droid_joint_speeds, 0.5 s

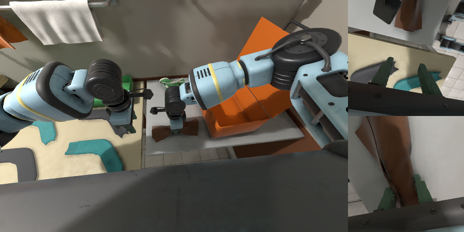R joints 120 13 -119 101 88 -62 -5, 439 -38 799, 1 -1 -100, 100 4 1, 33. L joints 99 36 -75 121 81 -101 -6, 409 127 919, 1 0 -100, -100 -2 -1, 50. Torso joints 415. Base. Head -6 57. Camera 179 -7 1308, 54 -5 -84, -10 -99 0

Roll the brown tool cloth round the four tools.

[0.00, 0.00, 0.00, 0.00, 0.00, 0.00, 0.00, 0.75, 0.00, 0.00, 0.00, 0.00, 0.00, 0.00, 0.00, 0.55, 0.000, 0.000, 0.000, 0.000, 0.00, 0.00]
